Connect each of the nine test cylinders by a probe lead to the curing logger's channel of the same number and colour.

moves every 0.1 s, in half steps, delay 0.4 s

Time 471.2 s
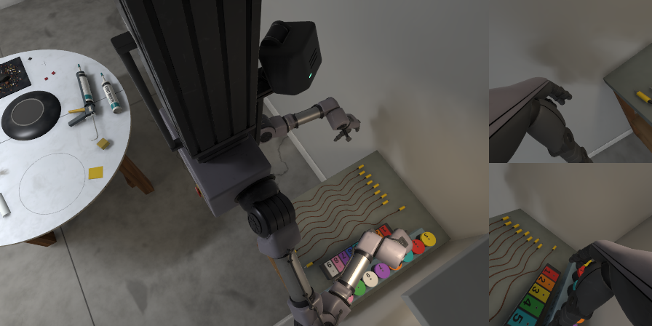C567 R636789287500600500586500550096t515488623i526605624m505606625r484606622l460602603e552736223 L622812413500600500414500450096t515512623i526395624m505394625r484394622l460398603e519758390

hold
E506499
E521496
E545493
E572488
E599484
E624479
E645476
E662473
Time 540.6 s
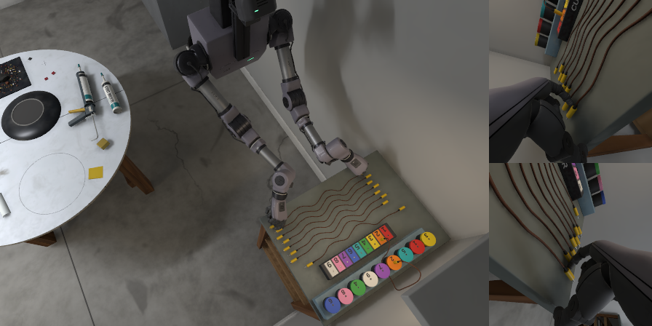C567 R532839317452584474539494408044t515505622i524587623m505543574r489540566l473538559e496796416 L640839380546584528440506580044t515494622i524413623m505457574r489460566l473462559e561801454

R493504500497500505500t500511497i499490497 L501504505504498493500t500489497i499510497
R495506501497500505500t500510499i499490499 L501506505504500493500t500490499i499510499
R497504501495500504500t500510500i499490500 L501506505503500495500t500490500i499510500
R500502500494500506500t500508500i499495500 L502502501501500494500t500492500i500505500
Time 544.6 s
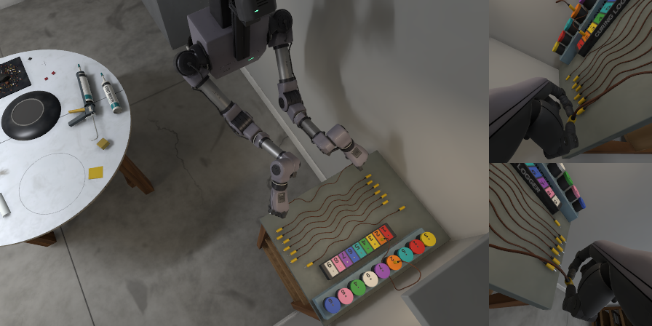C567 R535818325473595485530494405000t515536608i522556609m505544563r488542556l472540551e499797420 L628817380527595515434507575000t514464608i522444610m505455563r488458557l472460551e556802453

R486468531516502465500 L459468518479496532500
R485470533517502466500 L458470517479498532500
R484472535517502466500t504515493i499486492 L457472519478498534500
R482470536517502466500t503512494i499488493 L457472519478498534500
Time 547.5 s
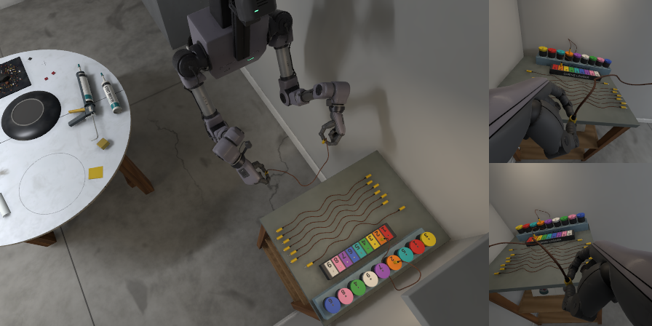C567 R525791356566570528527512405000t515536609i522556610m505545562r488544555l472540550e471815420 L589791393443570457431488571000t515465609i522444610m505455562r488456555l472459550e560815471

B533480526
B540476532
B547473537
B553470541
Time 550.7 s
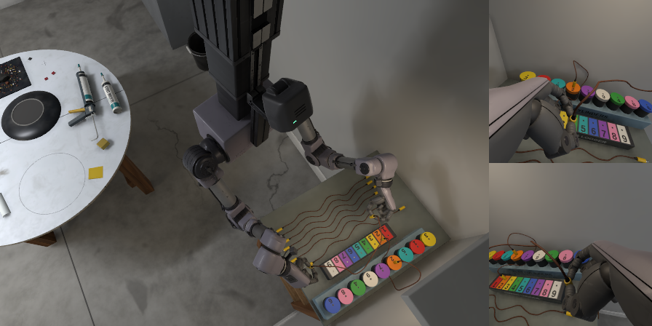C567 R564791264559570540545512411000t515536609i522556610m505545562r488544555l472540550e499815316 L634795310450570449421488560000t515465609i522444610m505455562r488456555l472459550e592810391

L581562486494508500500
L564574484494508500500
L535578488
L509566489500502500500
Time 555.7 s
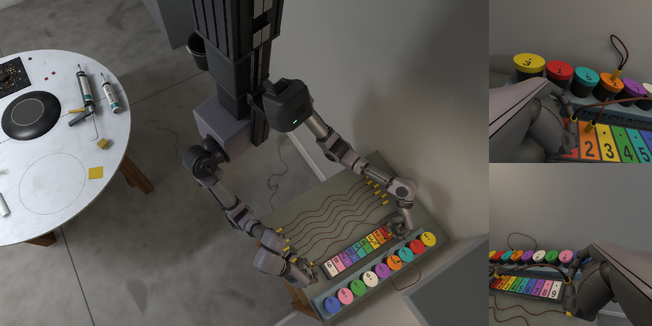C567 R564791264559570540545512411000t515536609i522556610m505545562r488544555l472540550e499815316 L659827299442565452429487569000t516465609i522444610m505455563r488456555l472459550e603799387

Lt504480488i498519486r500501500l500501501
Lt505474483i498524480
L500502500t505473482
L501504498t506473482i498525479
L500506500
L499510502
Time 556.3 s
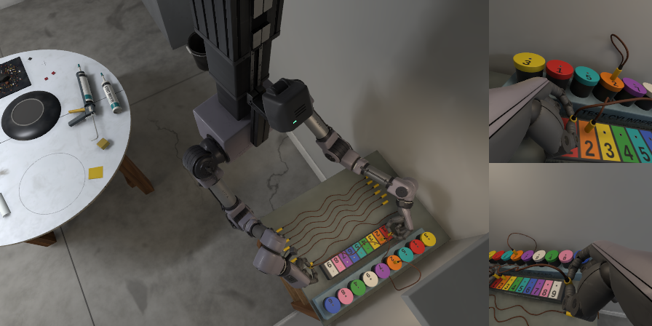C567 R564791264559570540545512411000t515536609i522556610m505545562r488544555l472540550e499815316 L659828299441565452429487569000t516465609i522444610m505455563r488457556l472460551e603799387

L497512503
L497512503
L497514503
L496516505
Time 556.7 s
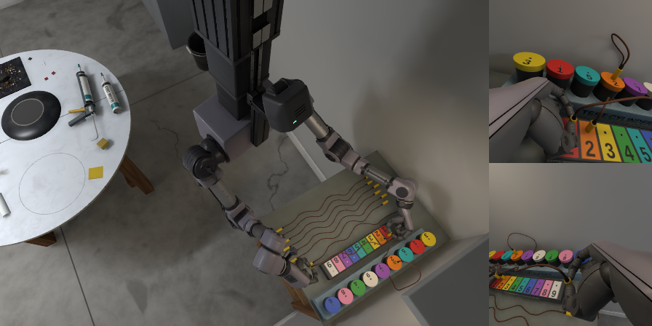C567 R564791264559570540545512411000t515536609i522556610m505545562r488544555l472540550e499815316 L659828299441565452429487569000t515464609i522444610m505455563r488457556l472460551e603799387

L493516505
L493518505
hold
L495516506
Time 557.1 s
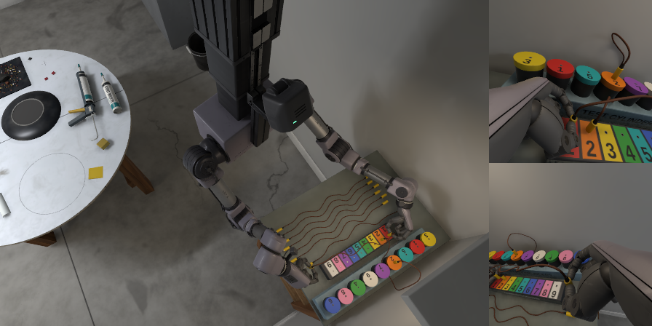C567 R564791264559570540545512411000t515536609i522556610m505545562r488544555l472540550e499815316 L659829299442565452429488569000t516465609i522444610m505455563r488457556l472460551e603799387

L496514505
L496512505
hold
L497510503
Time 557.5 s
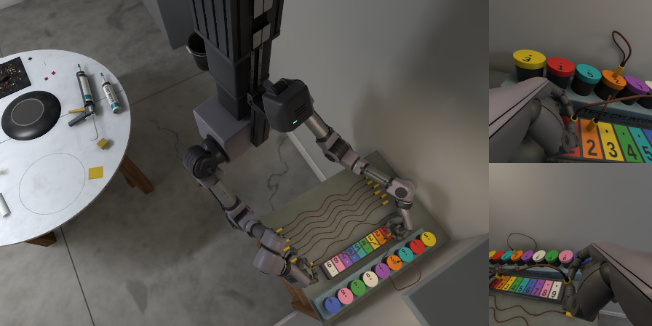C567 R564791264559570540545512411000t515536609i522556610m505545562r488544555l472540550e499815316 L659830299442565452429488569000t516465609i522444610m505455563r488457556l472460551e603799387

hold
hold
hold
L499504502t502485492i499514491
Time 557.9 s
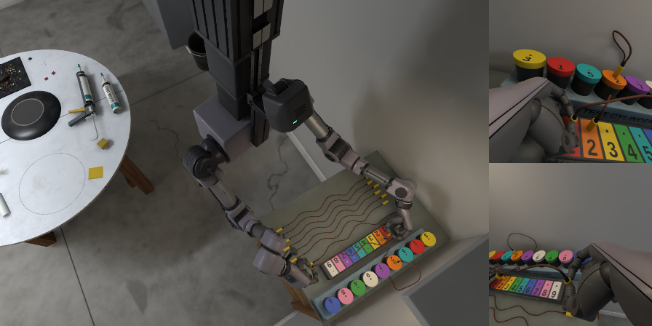C567 R564791264559570540545512411000t515536609i522556610m505545562r488544555l472540550e499815316 L659830299442565452429488569000t516465609i522444610m505455563r488457556l472460551e603799387

L500500500t499500500i500501500
L500498500t500501500i500499500
L502496501
L512486511t500501500i500498500
L524472521t500502500
L532448530500496500500t500505500i500495500m500501502r500501502l500501502
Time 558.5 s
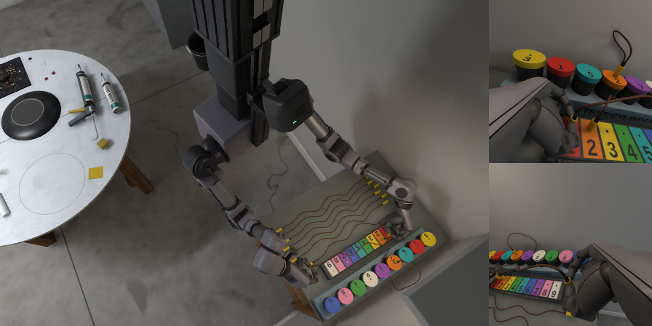C567 R564791264559570540545512411000t515536609i522556610m505545562r488544555l472540550e499815316 L659830299442565452429487569000t516465609i522444610m505455563r488457556l472460551e603799386

L525426532501492498500i501494500m500501506r500501505l500501504
L490418526503484497500t500503499r500501506l501502505
L453420517504478495500i500498500m500500506r500501505l500502505
L420432507503476497500m500500506r500501505l500501504
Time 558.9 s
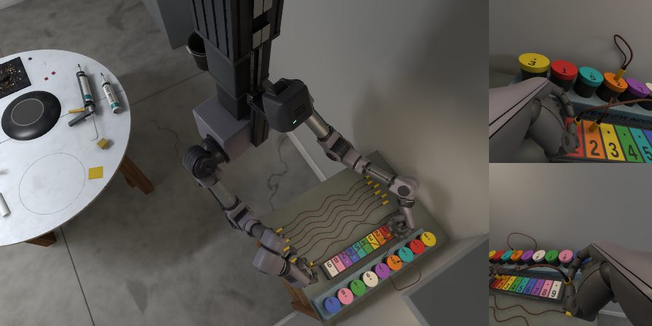C567 R564791264559570540545512412000t515536609i522556610m505545562r488544555l472540550e499815316 L662825302442565452429487569003t516467609i522442610m505455563r488457556l472460551e606797389

L409442498503480497500r500501504l500500503
L403450492503482500500r500501503
L399454491503482500500
L397460493501484498500m500500501r500500501
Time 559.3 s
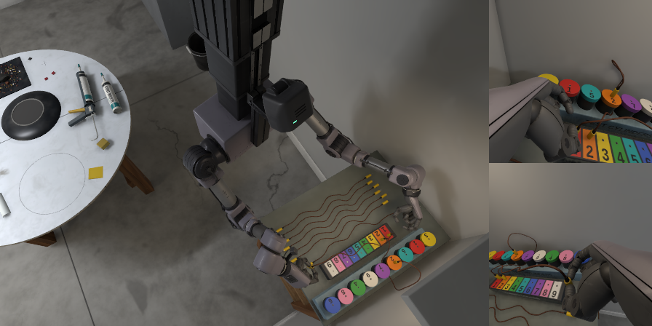C567 R564791264559570540545513412000t515536609i522556610m505545562r488544555l472540550e499815316 L659809307450568446420488559009t516470608i522437610m505456570r489459562l473462557e600806394

L399462491501486498500
Rt502507497 L412468492502488501500
L429474494502490501500
L460486497
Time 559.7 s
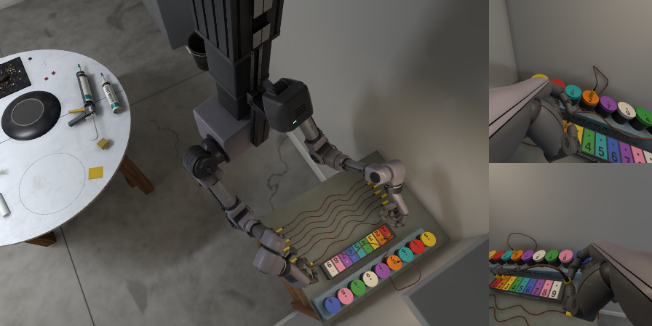C567 R564791264559570540545513412000t515536609i522556610m505545562r488544555l472540550e499815316 L639798306460570441412489546009t516471608i522437610m505456574r489460565l473462559e583813385

L483494498
L498500499
hold
hold
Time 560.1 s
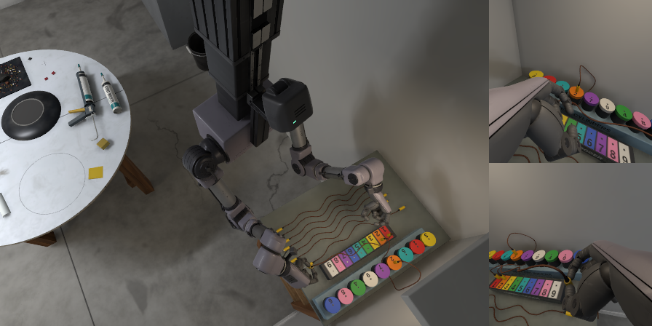C567 R563791264559570540545512412000t515535609i522556610m505545562r488544555l472540550e499815316 L622792305466570437408489538009t516471608i522437610m505456574r489460566l473462559e565813374

hold
L500500500 B501504500
B504514500
B509528499
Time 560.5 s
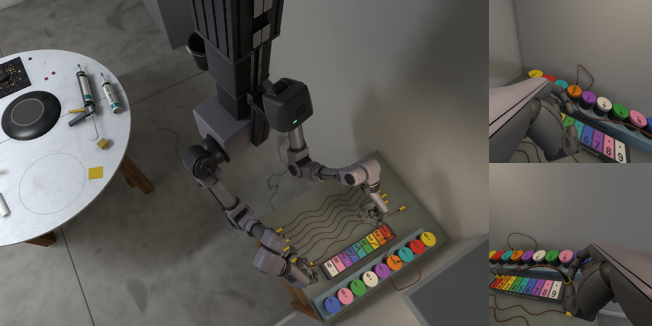C567 R564791264559570540545512411000t515535609i522556609m505545562r488544555l472540550e499815316 L622792305465570438408488538009t516471608i522437610m505456574r489460566l473462559e565812373

B515541499
B518552500
B519555500
B519554500
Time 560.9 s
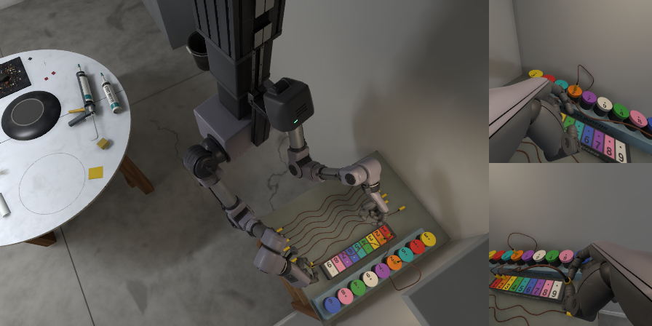C567 R568791266559570540545512411000t515535609i522556609m505545562r488544555l472540550e504815319 L626792307465570438408488538009t516471608i522437610m505456574r489460566l473462559e570812376

B518550499
B514541500
B510529500
hold
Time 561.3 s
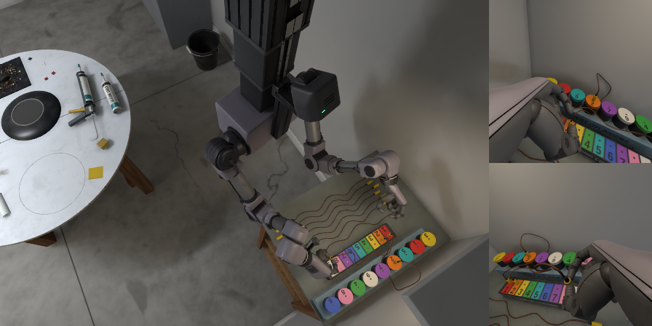C567 R591791275559570540545513411000t515535609i522556609m505545562r488544555l472540550e526815327 L649792316465570438408488538009t516471608i522437610m505456574r489460566l473462559e592812384

hold
hold
hold
hold
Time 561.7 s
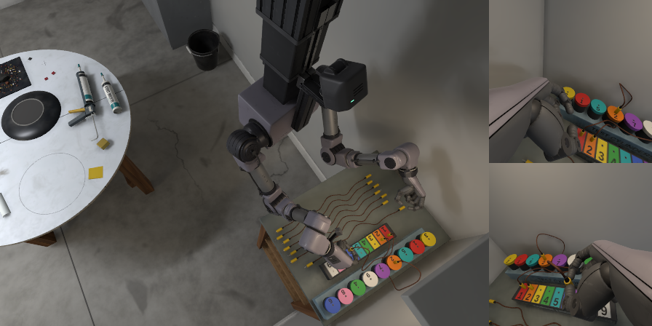C567 R604791281560570540545512411000t515535609i522556609m505545562r488544555l472540550e539815333 L662791321465570438408489539009t516471608i522437610m505456574r489460566l473462559e605812389

hold
hold
R539500504501494498500
R580502511503490500500
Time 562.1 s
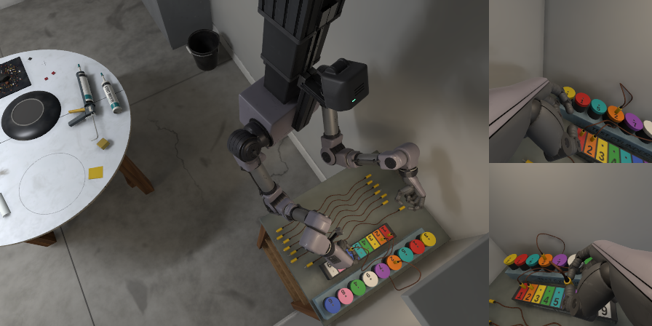C567 R603791280559570540545512411000t515535609i522556609m505545562r488544555l472540550e538815332 L661792320465570438408488539009t516471608i522437610m505456574r489460566l473462559e604812389

R606502515503488500500
R609502515501488498500t502509495i499491494l500500501
R610504514501486498500t503511494i499489493
R611504512501488498500t503513494i499488492
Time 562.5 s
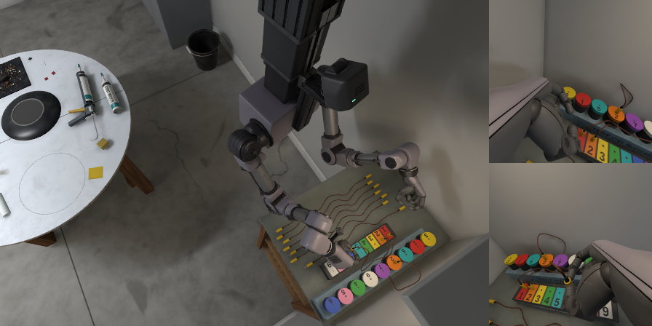C567 R611792281558569543548513413000t515535609i522556609m505545562r488544555l472540550e545813334 L661792320465570438408488538009t516471608i522437610m505456574r489460566l473462559e604812389

R613504510500490500500t503514493i499486491
R613506508498490499500t504516492i499485490
R613508501496492499500t504517491i499484489
R610510489496494499500
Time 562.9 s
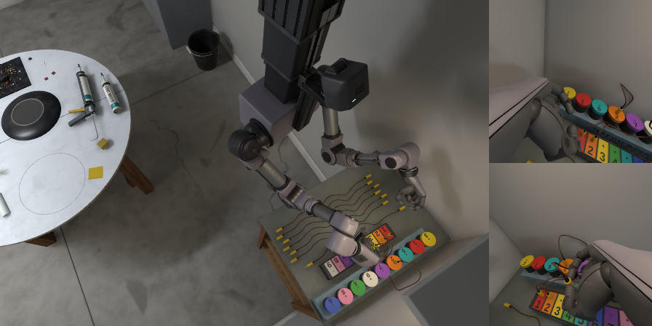C567 R634792284554568550557515419000t515535609i522556609m505545562r488544555l472540551e559803338 L661792320465570438408488538009t516471608i522437610m505456574r489460566l473462559e604812389

R598512479496492499500
R583514469498488499500
R566522467498488499500
R546538474498492499500t503517490i499484490
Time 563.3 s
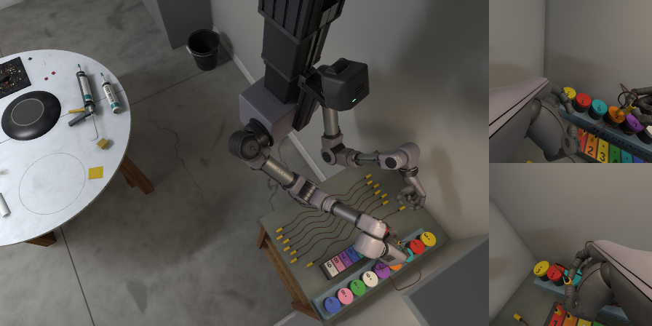C567 R655794285550569552562514423000t515535609i522556609m505545562r488544555l472540551e569790335 L661792320465570438408488538009t516471608i522437610m505456574r489460566l473462559e604812389

R527544487
R511530494
R503510497t503517491i499485490
R500500497t502512494i499489493l500500499
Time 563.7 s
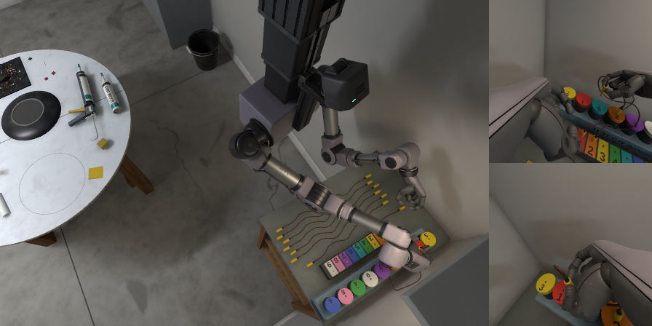C567 R671798280545569556569513429000t515535609i522556609m505545562r488544555l472540551e573773325 L661792320465570438408489538009t516471608i522437610m505456574r489460566l473462559e604812389

R500500497500500500500t502508496i499492495
hold
hold
R500500500
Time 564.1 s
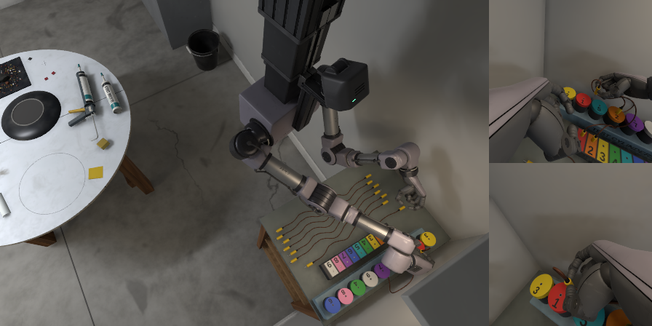C567 R674803279545569556569512429000t514536609i522556610m505545562r488544555l472540551e573770324 L661792320465570438408488539009t516471608i522437610m505456574r489460566l473462559e604812389

R503502505
R511508515504500498500
R517512523507500498500
R522512527508500499500
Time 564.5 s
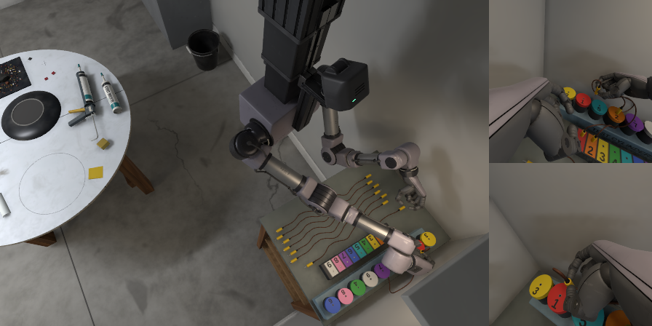C567 R674803279545569556569512429000t514536609i522556610m505545562r488544555l472540550e574770323 L661792320465570438408488539009t516471608i522437610m505456574r489460566l473462559e605812389

R522512524507500498500
R514512515504500498500
R506514508503500500500
R503510503
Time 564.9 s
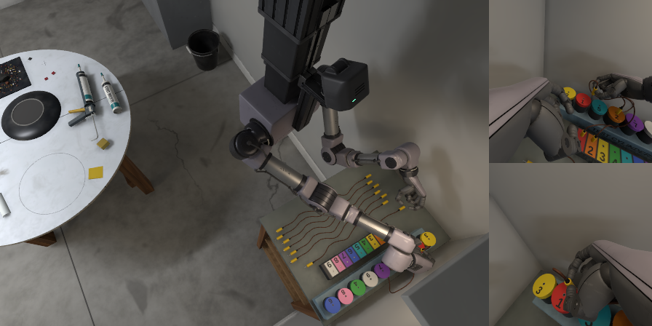C567 R677805283546567559569515429000t514536609i522556610m505545562r488544555l472540550e575768324 L661792320465570438408488539009t516471608i522437610m505456574r489460566l473462559e604812389

R502508501
R500508500
R498506499
R498504499
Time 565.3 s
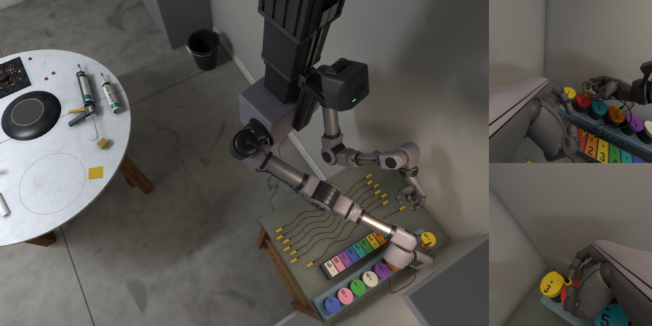C567 R679807285546565561569516430000t514536609i522556610m505545562r488544555l472540550e576763324 L661792320465570438408488539009t516471608i522437610m505456574r489460566l473462559e604812389

R500504500
hold
R500502500
hold
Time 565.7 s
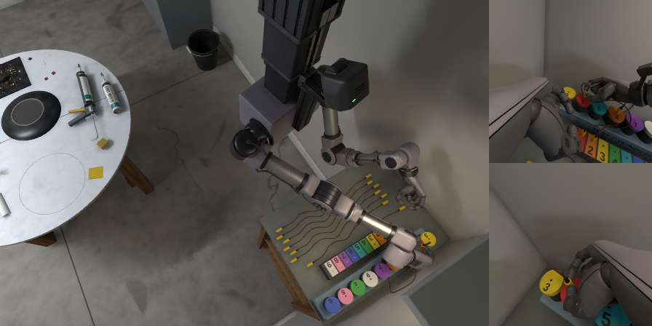C567 R679809285546565561569516430000t514536609i522556610m505545562r488544555l472540550e576763324 L661792320465570438408488539009t516471608i522437610m505456574r489460566l473462559e604812389

hold
hold
Rt503510496i499491495l500500501
Rt503513494i499488493r500499501
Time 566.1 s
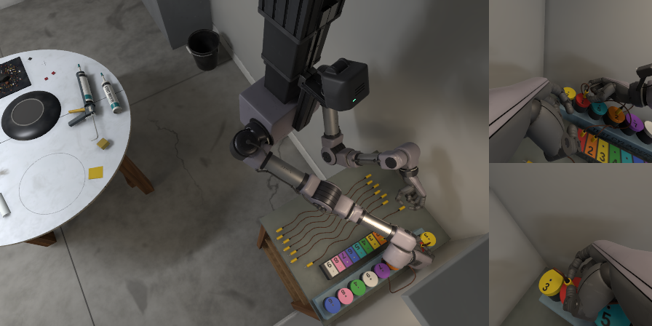C567 R679809285546565560569516430000t514536609i522556610m505545562r488544555l472540550e576762324 L661792320465570438408488539009t516471608i522437610m505456574r489460566l473462559e605812389

R499506502t503514493i499487492
R499508502t504515492i499486491
R499510502t504518490i499484489
R496512502t505520488i499481487
R495512503t505523486i499479485
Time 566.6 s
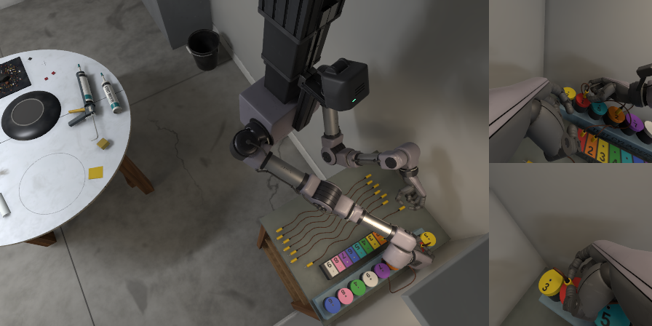C567 R679809285546565560569516430000t514536609i522556610m505545562r488543556l472540551e576763324 L661792320465570438408488539009t516471608i522437610m505456574r489460566l473462559e605812389

R496514505t505525484i498477482r500500499
Rt506527482i498476480
R497510500
R499508502
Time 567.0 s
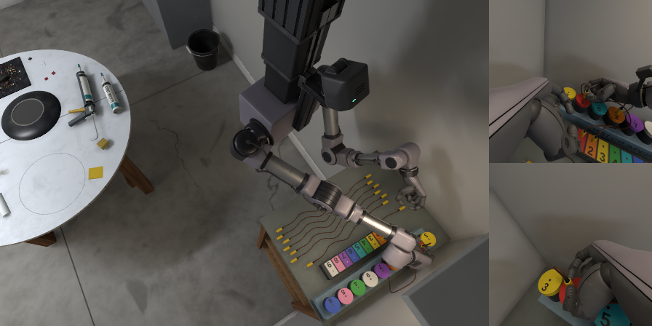C567 R679810285546565560569516430000t514536609i522556610m505545562r488543556l472540551e576764324 L661792320465570438408488539009t516471608i522437610m505456574r489460566l473462559e604812389

R499504502e504480493
R499502502e502484494
hold
hold
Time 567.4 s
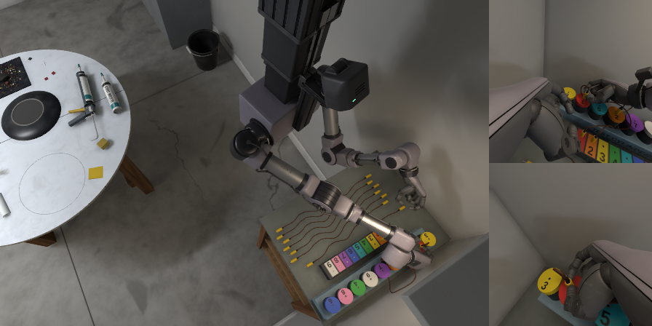C567 R679810285546565560569516430000t513536608i522556610m505545562r488543555l472540551e576763324 L661792320465570438408488539009t516471608i522437610m505456574r489460566l473462559e604812389

hold
R498502499t507525484i498478482m500500501r500500501
R498500499t505513492i499488491m500499505r500499505l500499503
R500498497t503499499i500502498m500498510r500498508l500499504
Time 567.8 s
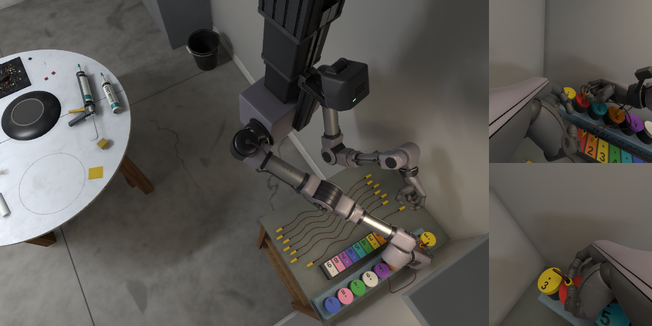C567 R679810285546565561569516430000t512536608i522556610m505545562r488543555l472540551e576761323 L661792320465570438408488539009t516471608i522437610m505456574r489460566l473462559e604812389

R498496496t503493501i501507500m500499508r500499507l501497506
R490484484t503492501i501508500m500500506r500499506l501498506e493520496
R480470474t502493501m500500503r500499504l500499504e487550497
R470464479499502502500t500498499i500502500
R465462491497504500500t500500499
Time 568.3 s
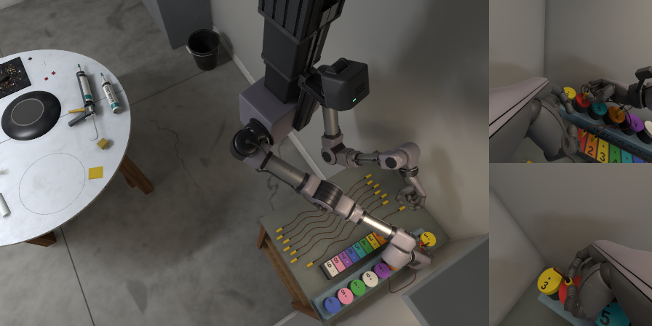C567 R678810285546565561569516430003t515533608i522560609m505544571r489541563l473538556e576760323 L661792320465570438408488539009t516471608i522437610m505456574r489460566l473462559e604812389

R463458497497504500500i500499500m500500501
R456458504497506500500t500501500
R443454520494510500500
R429458533492514501500
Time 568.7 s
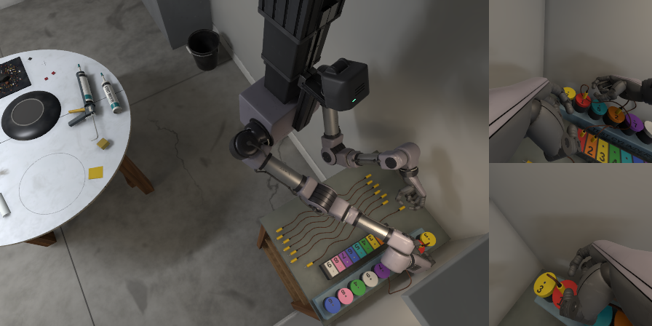C567 R673803281547566559568515428009t516529608i522564609m505543574r489540566l473538559e573774325 L661792320465570438408488539009t516471608i522437610m505456574r489460566l473462559e605812389

R411462526496512502500
R397470511502508501500
R391482498502506501500
R389492494502508501500
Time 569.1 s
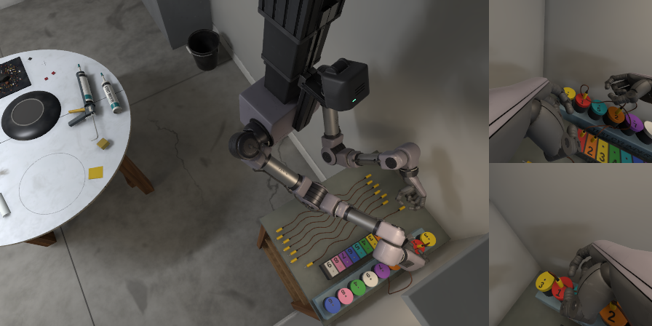C567 R661794284551569552562512423008t516530608i522563609m505543574r489540566l473538559e570788334 L661792320465570438408488539009t516471608i522437610m505456574r489460566l473462559e605812389

R389498491502508501500
R389502488500508500500
R387506484499510502500
R391508485499510502500
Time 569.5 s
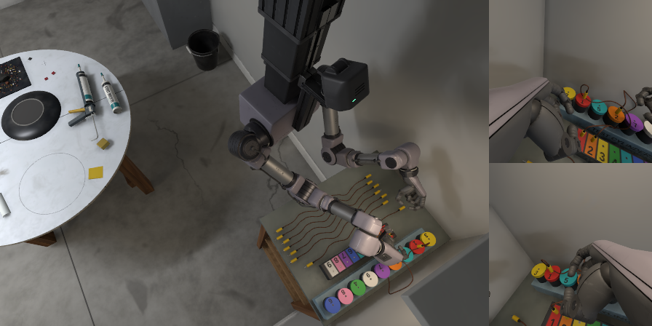C567 R635789284555569547555513418008t516530608i522563609m505543574r489540566l473538559e563800339 L661792320465570438409488539009t516471608i522437610m505456574r489460566l473462559e605812389

R398510486499510502500
R410508488499510502500
R446506492
hold
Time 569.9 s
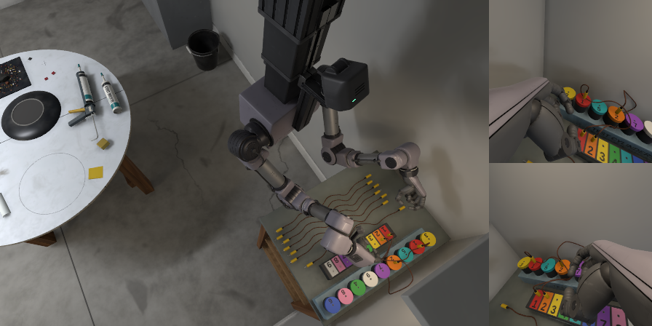C567 R615790282558569543549512414008t516530608i522563609m505543574r489540566l473538559e549811336 L661792320465570438409488539009t516471608i522437610m505456574r489460566l473462559e605812389

hold
hold
L504500498502506491500t500501500i500498500
L510502495504512480500t500505500i501495500
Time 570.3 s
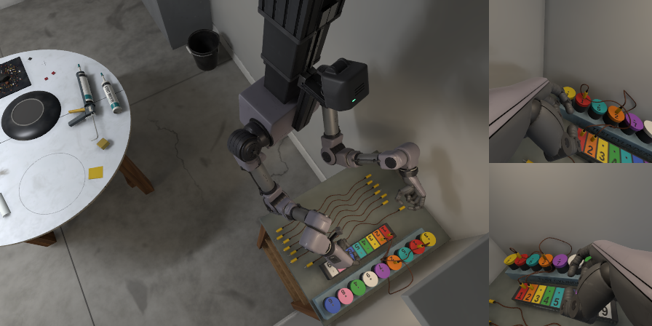C567 R603792280559570540545512411008t516530608i522563609m505543574r489540566l473538559e538816332 L661792320465570438408488539009t516471608i522437610m505456574r489460566l473462559e605812389

L515502492507516474500t500508500i501492499
L515502492507518474500t500511501i501490500
L517502493506518471500t500511502i501489502
L515504492506518471500t500512506i501489506
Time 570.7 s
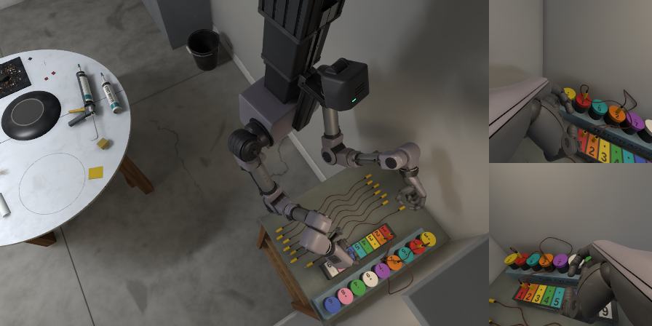C567 R603792280559570540545512412008t516530608i522563609m505543574r489540566l473538559e538816332 L662792320467573441410494542011t516472608i522435610m505456574r489460566l473462559e605812389

L514504491506518471500t500512510i501490509
L515504492505518473500t499509511i500494510
L516506490506518471500t500505507i501494508
L515508489506518471500
